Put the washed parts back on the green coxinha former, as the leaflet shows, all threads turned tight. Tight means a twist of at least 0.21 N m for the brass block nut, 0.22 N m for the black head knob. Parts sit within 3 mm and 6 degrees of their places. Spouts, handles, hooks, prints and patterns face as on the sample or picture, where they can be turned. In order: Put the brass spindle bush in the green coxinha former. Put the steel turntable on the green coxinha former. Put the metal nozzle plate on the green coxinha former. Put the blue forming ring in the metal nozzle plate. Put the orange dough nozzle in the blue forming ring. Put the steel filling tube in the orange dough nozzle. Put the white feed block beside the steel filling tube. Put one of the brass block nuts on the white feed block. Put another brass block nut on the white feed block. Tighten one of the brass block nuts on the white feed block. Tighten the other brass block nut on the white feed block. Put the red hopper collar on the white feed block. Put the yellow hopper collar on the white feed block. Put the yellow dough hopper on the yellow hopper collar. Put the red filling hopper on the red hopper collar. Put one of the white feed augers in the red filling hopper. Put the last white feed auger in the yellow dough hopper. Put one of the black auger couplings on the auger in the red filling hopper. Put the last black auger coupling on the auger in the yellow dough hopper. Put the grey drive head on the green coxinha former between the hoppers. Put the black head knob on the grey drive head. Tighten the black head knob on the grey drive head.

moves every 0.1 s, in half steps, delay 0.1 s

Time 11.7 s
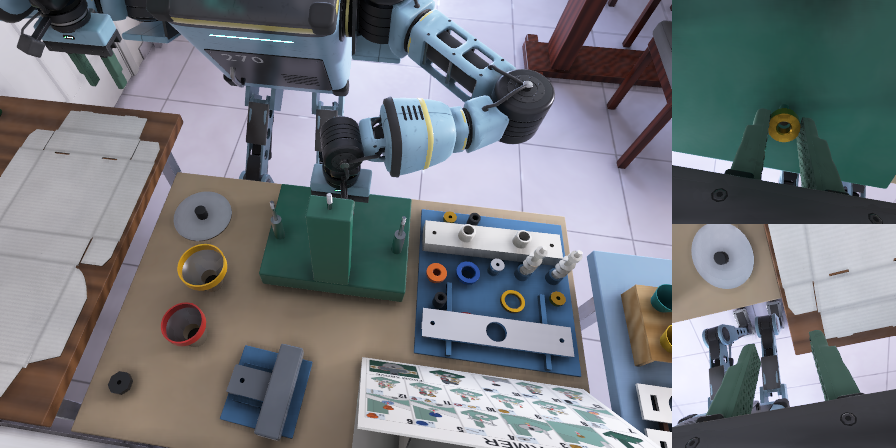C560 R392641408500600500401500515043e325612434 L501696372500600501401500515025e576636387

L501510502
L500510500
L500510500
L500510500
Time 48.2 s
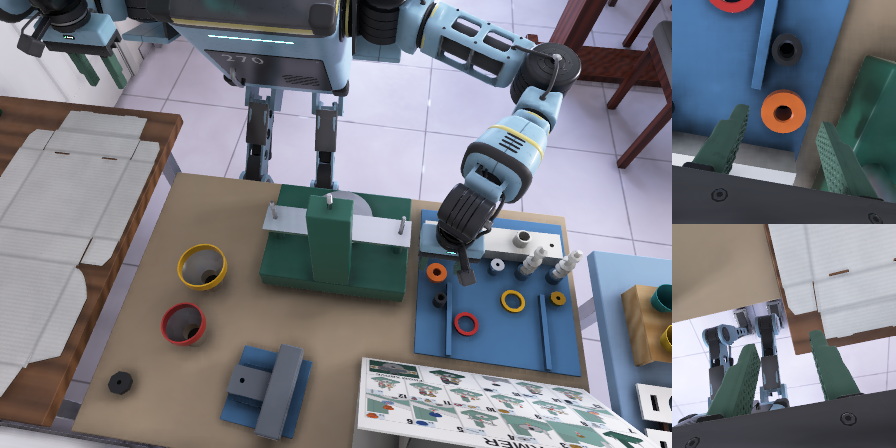C560 R392641408500600500401500515043e325613434 L550705343500600500401500514059e593638406

L501530502
L500516500
hold
hold
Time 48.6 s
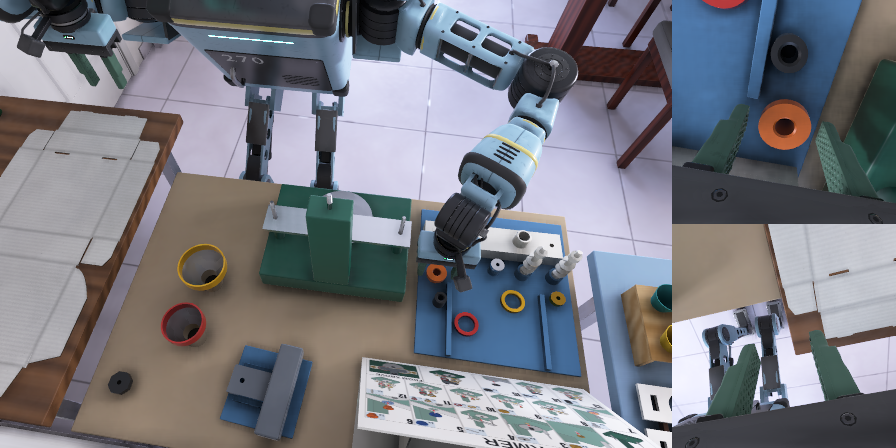C560 R392641408500600500401500515043e325613434 L550711343500600501401499514059e592640406

L500500500499500498460
L500500500499500498460
L498500501500500500460
L498500501500500500490
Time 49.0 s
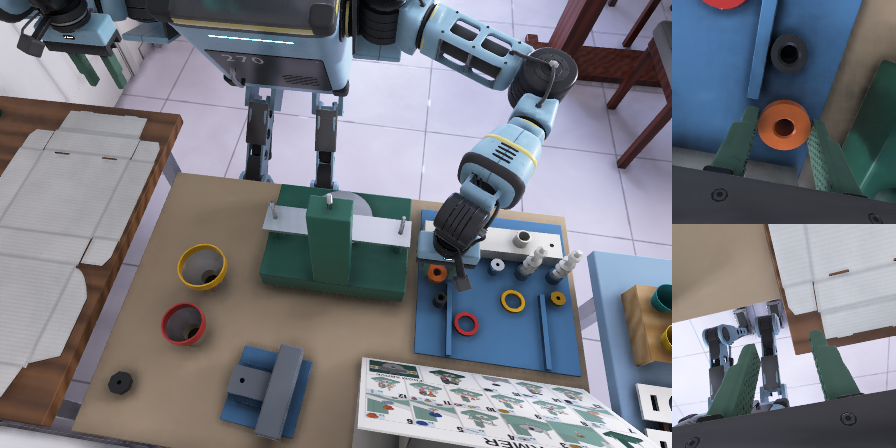C560 R392641408500600500401500515043e325613434 L550711343500600500401500514042e592640406

L500496500500500500490
L500476500500500500490
L500452500
L499430503
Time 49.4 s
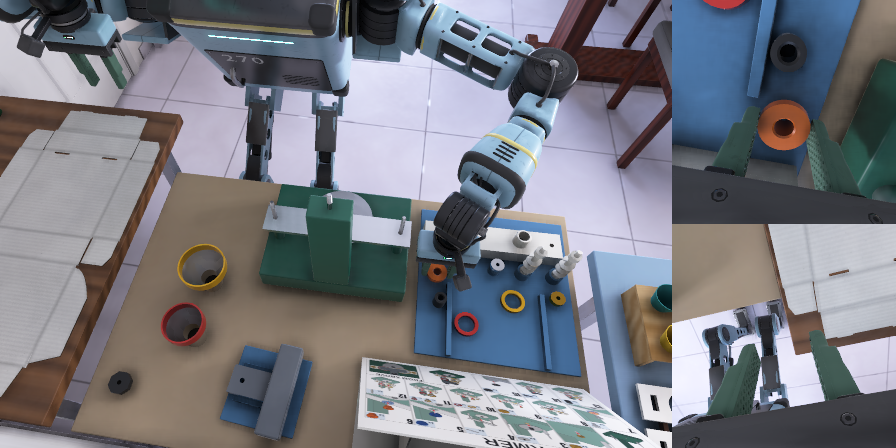C560 R392641408500600500401500515043e325613434 L550710343500600500401500514041e593639406

L498412505
L494402511
L491398518e505470506
L485402529e503470505
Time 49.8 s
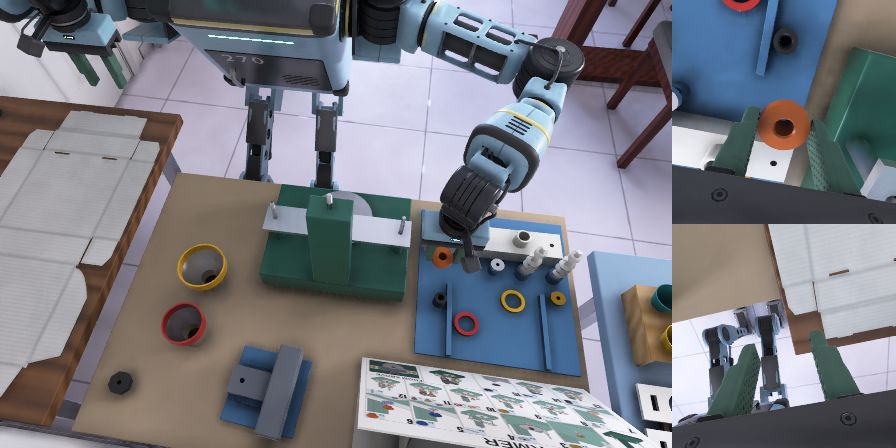C560 R392641408500600500401500515043e325613434 L550692345500600500401500514041e594635408

L478406539e507474510
L467416548
L455426554
L437440549
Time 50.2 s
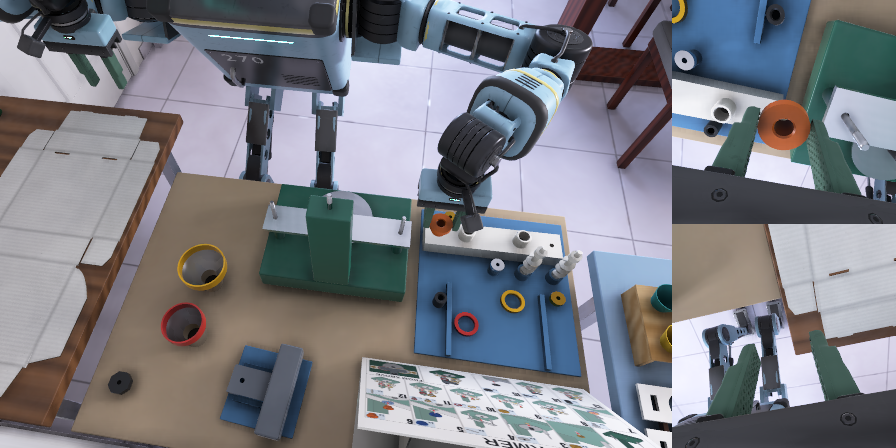C560 R392641408500600500401500515043e325613434 L545672352500600500401500514041e595630410

L419456538
L405480518
L399502501e447488434
L397522493e442490432
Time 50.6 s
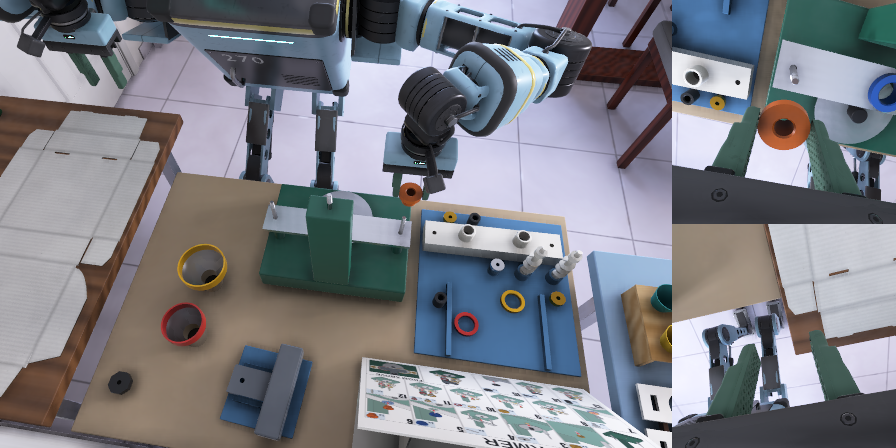C560 R392641408500600500401500515043e325613434 L529662360501600500401501514041e590626402

L398530490501502502500e439496436
L408536492
L420540495
L441540497
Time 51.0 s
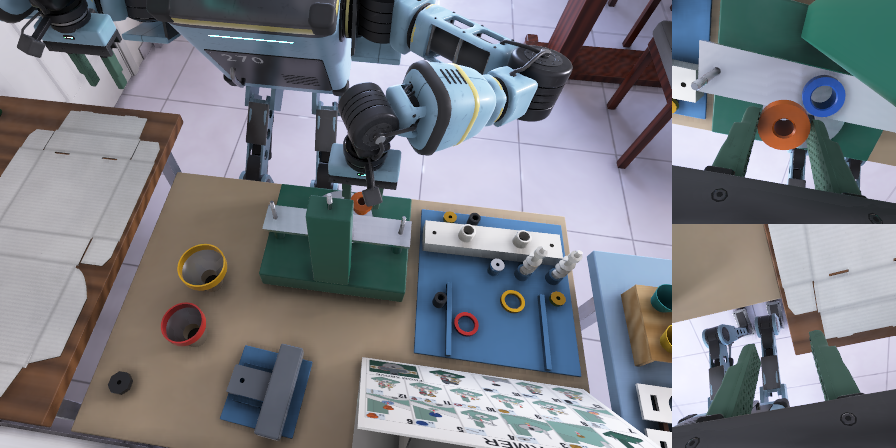C560 R392641408500600500401500515043e325613434 L507668358501600501401501515041e577625388

L462536498
L480522500
hold
L500500500
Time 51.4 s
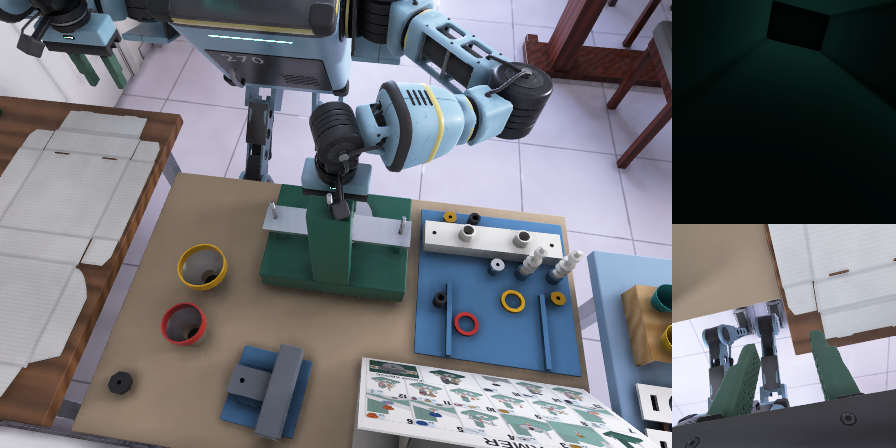C560 R392641408500600500401500515043e325613434 L498675358501600500401500515041e570628383

hold
hold
L500504500
L502510499498498501500
L502512499
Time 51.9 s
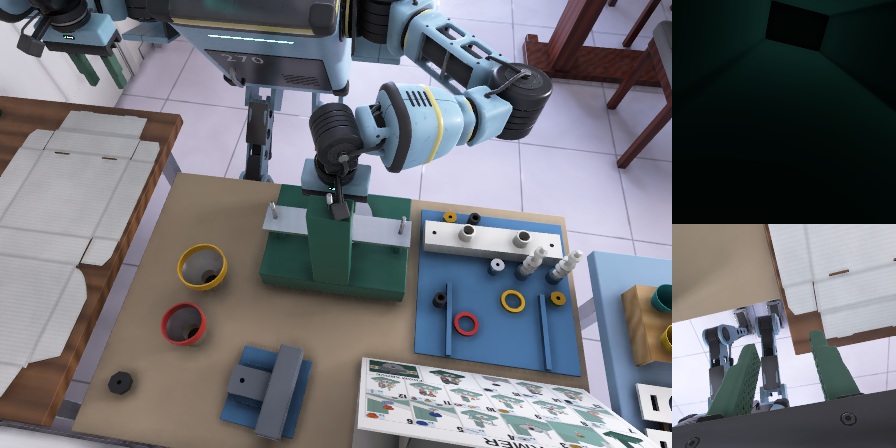C560 R392641408500600500401500515043e325613434 L498676358500600500401500515041e570628383

L500510500
L500510500
L500512500
L500512500
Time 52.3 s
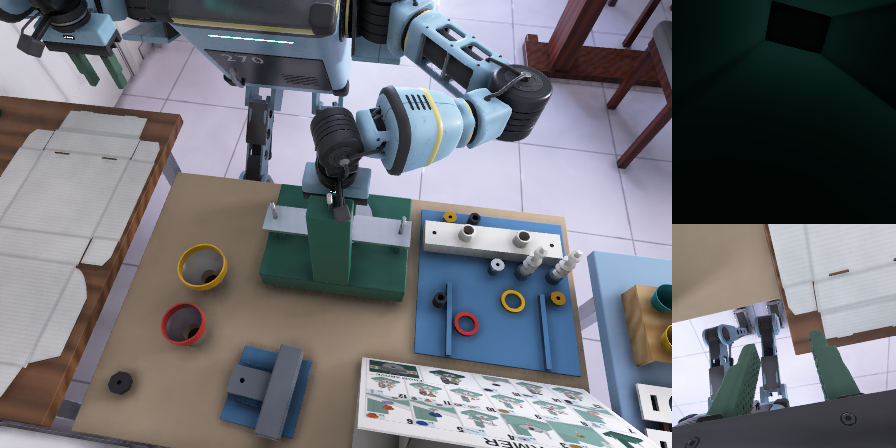C560 R392641408500600500401500515043e325613434 L498678358500600500401500514041e571630383

L500512500
L500512500
L500510500
L500510500
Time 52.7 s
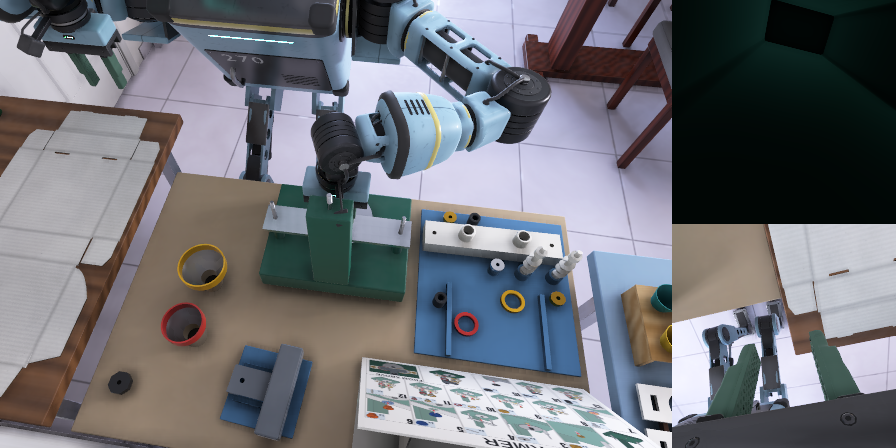C560 R392641408500600500401500515043e325613434 L498681358500600500401500514041e571631383

L500512500
L500512500
L500510500
L500500500500500500500
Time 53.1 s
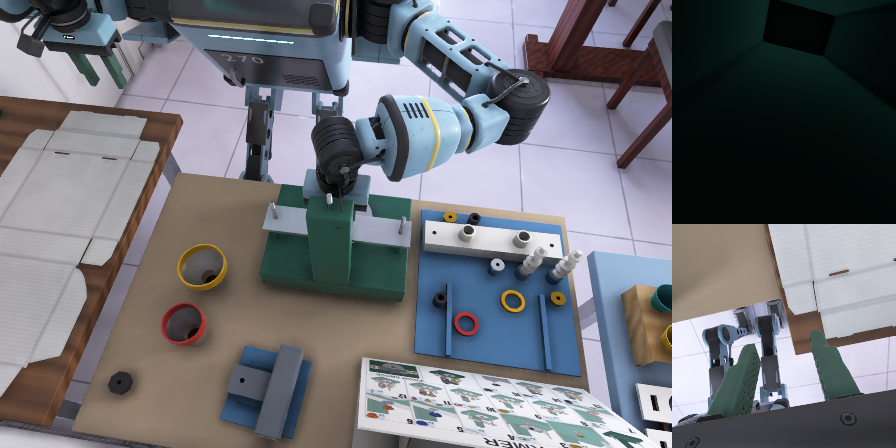C560 R392641408500600500401500515043e325613434 L498682358500600499401500514042e571632383

hold
hold
hold
hold
hold
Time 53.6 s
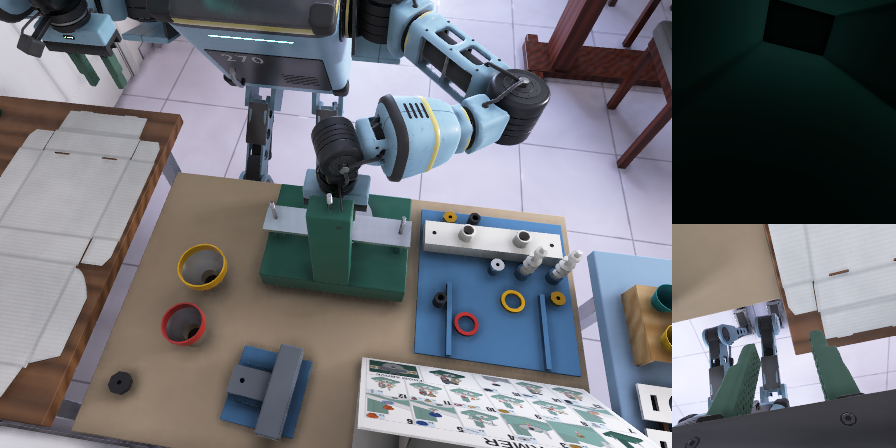C560 R392641408500600500401500515043e325613434 L498682358500600500401500514041e571632383

L500500500500500500511
hold
hold
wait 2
L503486501
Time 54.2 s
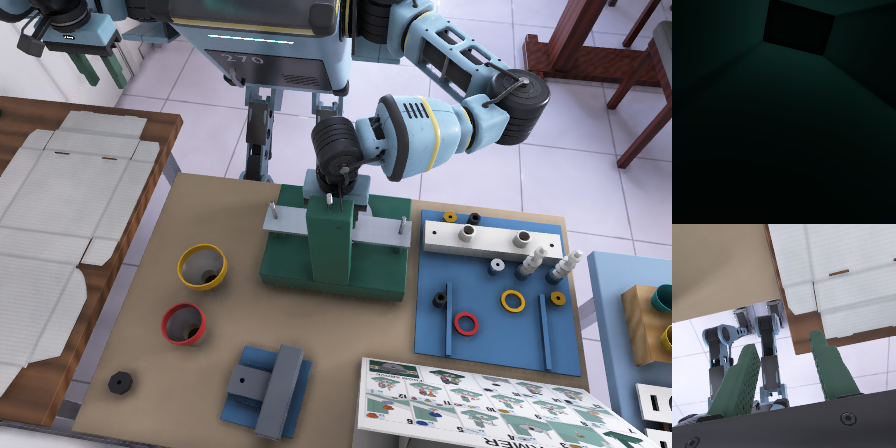C560 R392641408500600500401500515043e325613434 L498682358500600500401500514052e571632383

L503462501
L520454506500494500500
L552460517502486499500
L584476523502480499500
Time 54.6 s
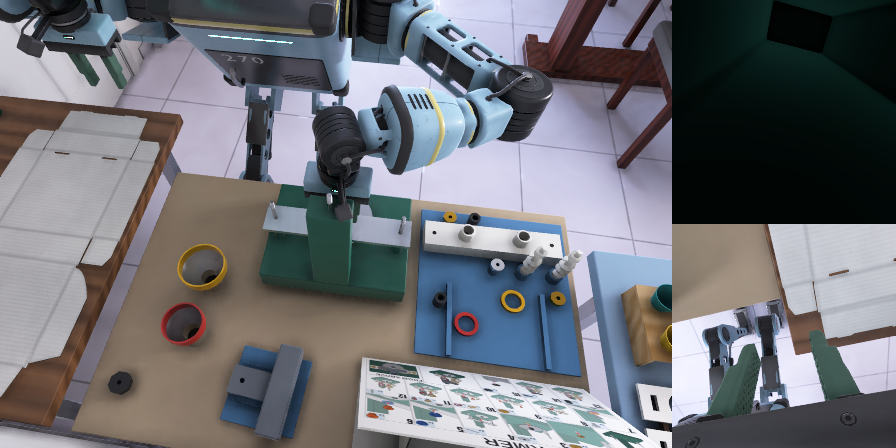C560 R392641408500600500401500515043e325613434 L500676358500600499401500513052e572630384

L600492524500476500500
L605506521500474500500
L606514514500474500500
L606522505502476499500
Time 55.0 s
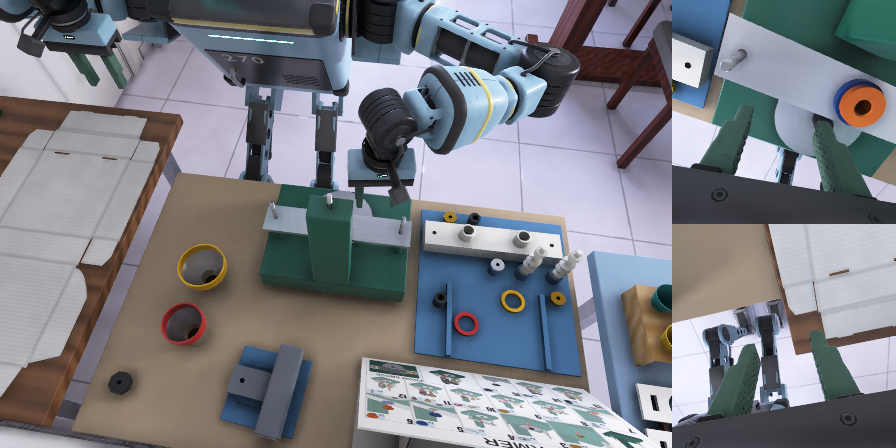C560 R392641408500600500401500515043e325613434 L520674364500600500400500496052e587630399

L606526499501476497500
L604530491501476497500
L601534486500474500500
L600538477500474500500
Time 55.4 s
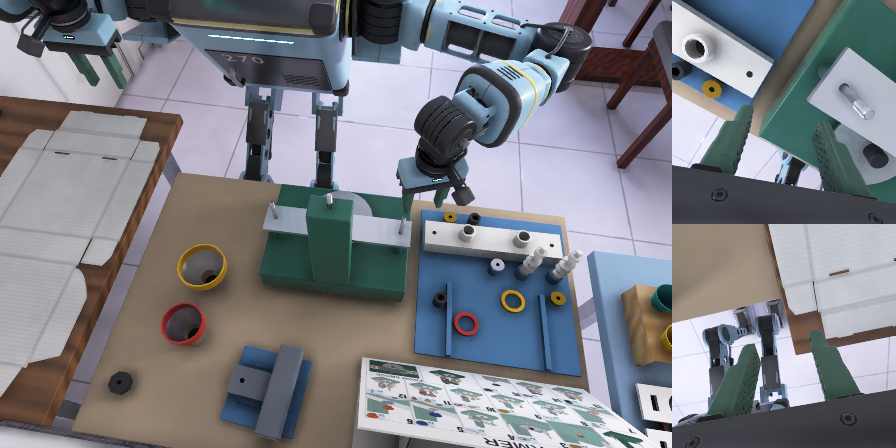C560 R392641408500600500401500515043e325613434 L542679364500600500402500478052e598632416

L596538470499476498500
L593540463499476498500
L591542458500474500500
L584546454500476500500
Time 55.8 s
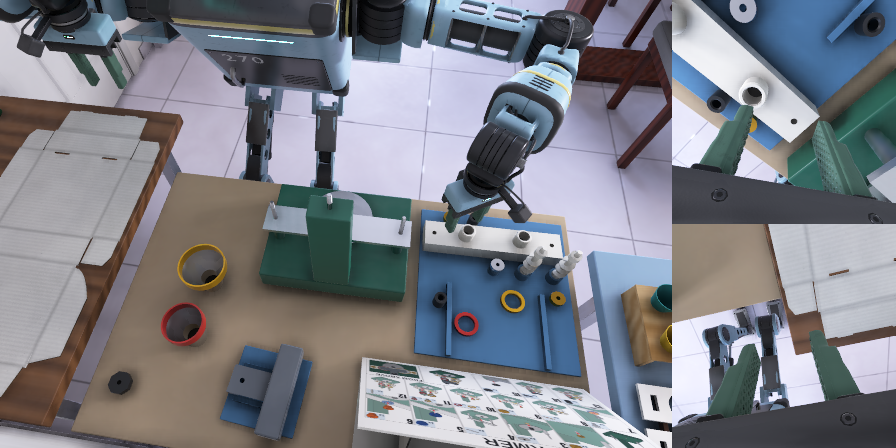C560 R392641408500600500401500515043e325613434 L563687358500600500408500460052e602634424

L577548453500478500500
L561550460499480498500e495504480
L542552472499482498500e493502481
L521538484499488498500
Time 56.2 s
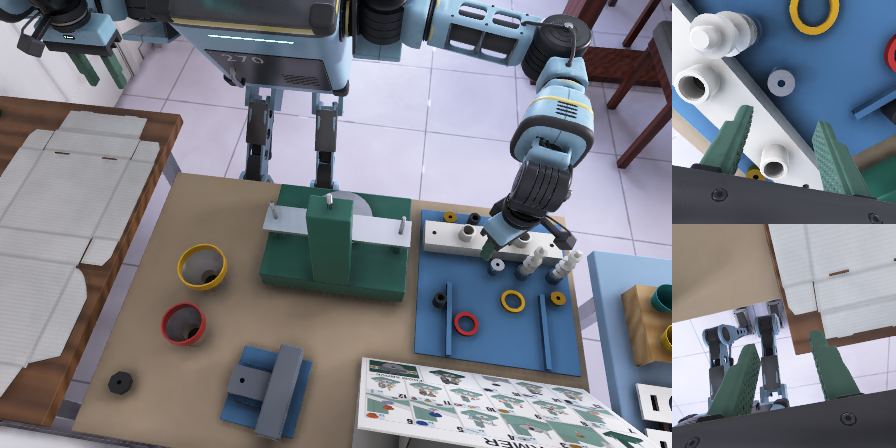C560 R392641408500600500401500515043e325613434 L580698349500600501417501445052e601635422

L506518493
hold
L500498500498500501500
hold
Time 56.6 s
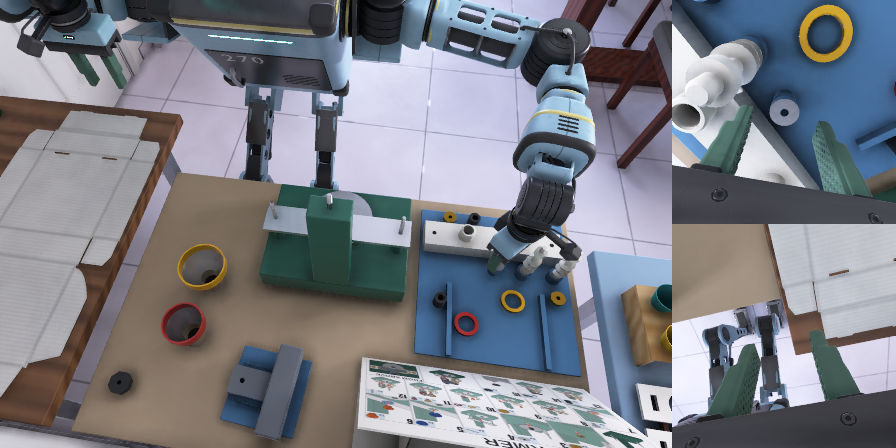C560 R392641408500600500401500515043e325613434 L582703347501600501420501441052e600635420

L500500500500500500485
hold
hold
hold
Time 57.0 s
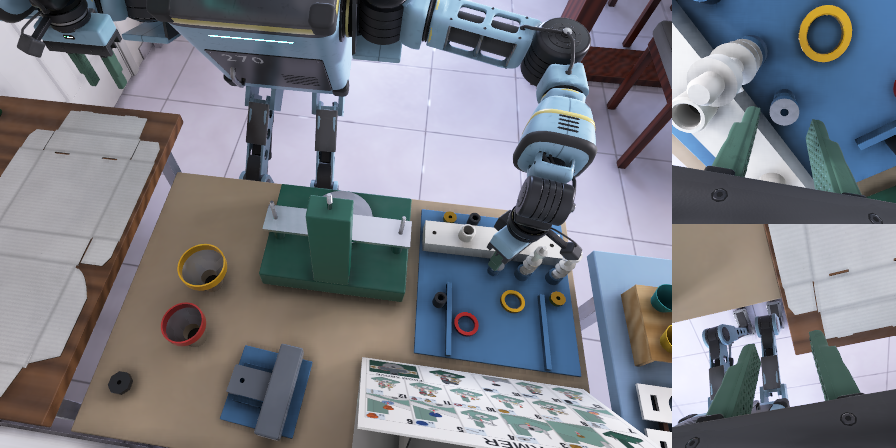C560 R392641408500600500401500515043e325613434 L582703347500600501420501441037e600635421

hold
L500502500
L500508500
L500512500
L500512500
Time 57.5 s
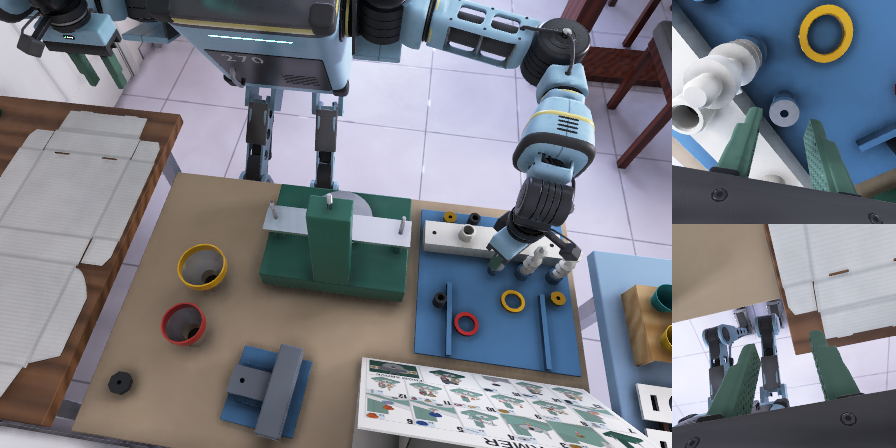C560 R392641408500600500401500515043e325613434 L582704347500600501420501441037e600636421

L500510500
L500510500
L500512500
L500512500
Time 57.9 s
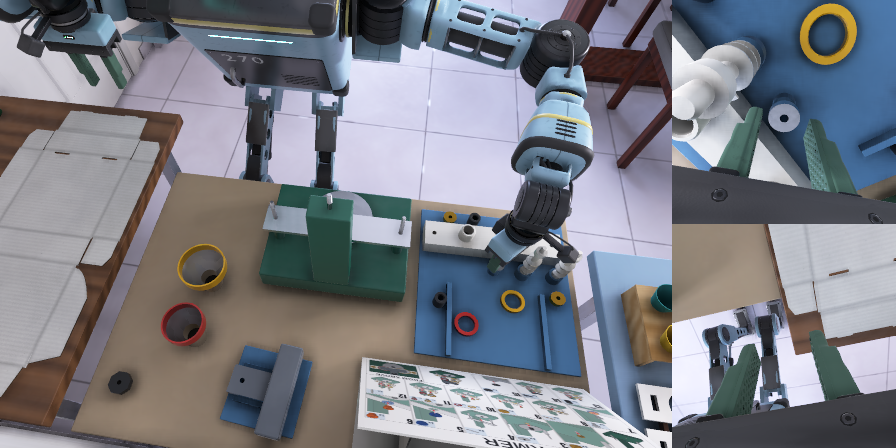C560 R392641408500600500401500515043e325613434 L582706347500600501420501441037e600636420

L500512500
L500510500
L500510500
L500510500
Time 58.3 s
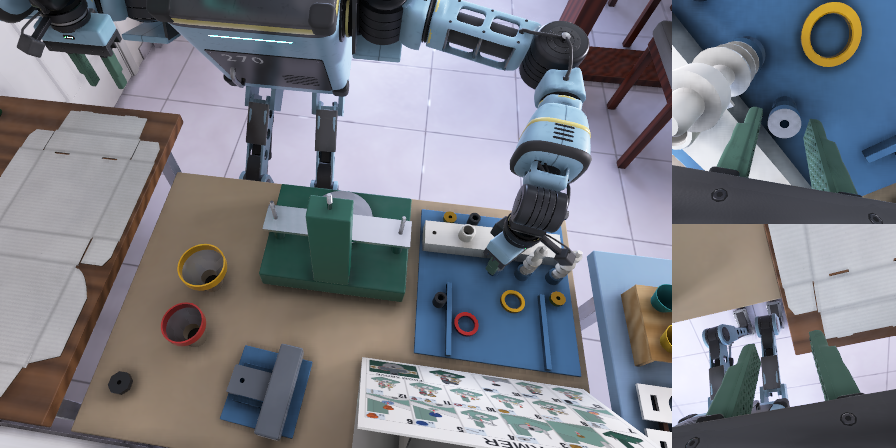C560 R392641408500600500401500515043e325613434 L582709347500600501420501441037e600636420

L500508500
hold
hold
L500500500498500501463
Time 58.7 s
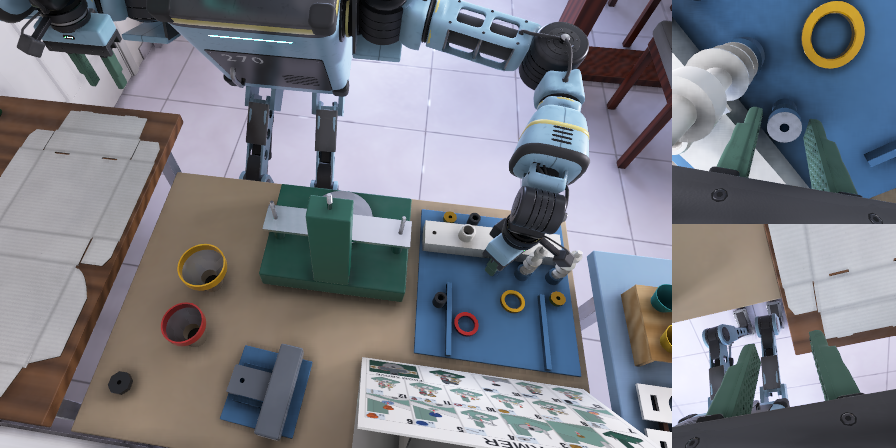C560 R392641408500600500401500515043e325613434 L582710347500600501420501441037e600637420

hold
L500500500
hold
hold
L500486500
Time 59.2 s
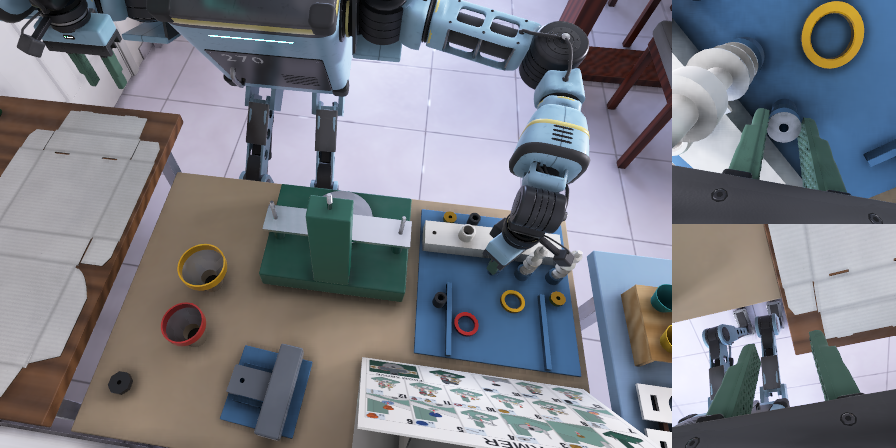C560 R392641408500600500401500515043e325613434 L582710347500600500420500441027e600637420

L500464500
L486444509500504500500
L467436520502512499500
L447434529502520499500
